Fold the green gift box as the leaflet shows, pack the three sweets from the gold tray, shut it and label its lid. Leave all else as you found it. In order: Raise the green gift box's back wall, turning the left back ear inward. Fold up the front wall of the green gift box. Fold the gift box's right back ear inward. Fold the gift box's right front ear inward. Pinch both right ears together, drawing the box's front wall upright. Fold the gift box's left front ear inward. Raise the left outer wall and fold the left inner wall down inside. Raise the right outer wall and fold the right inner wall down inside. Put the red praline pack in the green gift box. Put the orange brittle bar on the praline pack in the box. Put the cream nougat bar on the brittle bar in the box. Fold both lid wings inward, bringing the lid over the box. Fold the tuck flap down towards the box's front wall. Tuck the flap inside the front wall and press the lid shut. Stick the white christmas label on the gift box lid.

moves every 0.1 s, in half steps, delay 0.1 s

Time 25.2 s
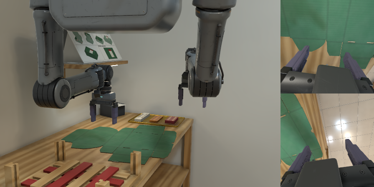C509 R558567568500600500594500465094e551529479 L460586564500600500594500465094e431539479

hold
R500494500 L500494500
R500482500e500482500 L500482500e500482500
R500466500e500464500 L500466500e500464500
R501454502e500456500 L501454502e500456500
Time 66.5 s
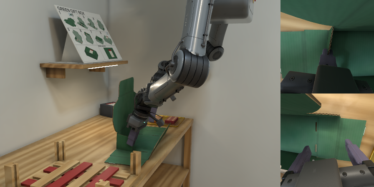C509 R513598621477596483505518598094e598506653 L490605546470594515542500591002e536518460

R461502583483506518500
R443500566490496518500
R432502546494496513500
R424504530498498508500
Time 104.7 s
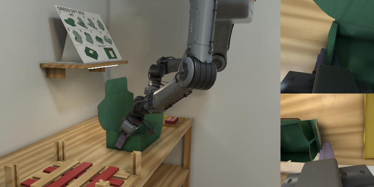C509 R512587625484597484535521591000e598519629 L478609552454587519538500592013e544522472

R482478447521500491500e459510455
R480484446521500491500e459512433
R481488448519502492500e467512419
R490494466513502494500e481508445
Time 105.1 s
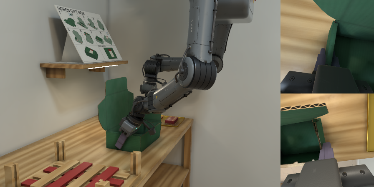C509 R507582613490599500537504593000e590522619 L478609552454587519538500593013e544522472

Re494502480
hold
hold
R501502497498500497540
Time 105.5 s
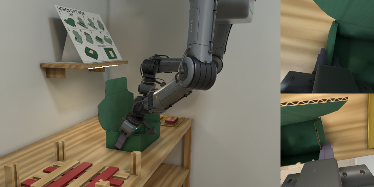C509 R507582611492600504537499593000e588523612 L478609552454587519538500593013e544522472

R501504494497500495540
R501504494495500496540
R503506498494500499540e505500482
R502506496491500501538e512502490
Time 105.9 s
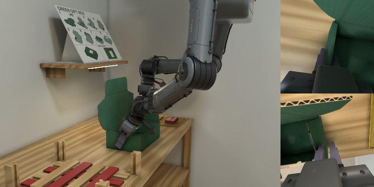C509 R507582610494600501538501593025e586523607 L478609552454587519538500593013e544522472

R501506497488500503500
R495518489478498510500e519502507
R492530484467498515500e528502506
R492538481459498517500e519500507
